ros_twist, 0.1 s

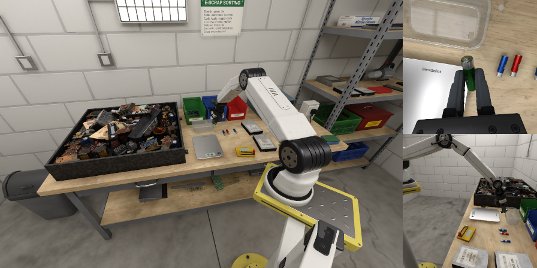R 599 -407 872, 28 -19 -94, -49 -87 3, 13. Camera 159 408 1461, 45 -66 -60, -83 -56 0

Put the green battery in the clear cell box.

twist: {linear: {x: 0.168, y: -0.052, z: -0.039}, angular: {x: 0.06, y: -0.33, z: -0.64}}
gripper: {position: 0.000}
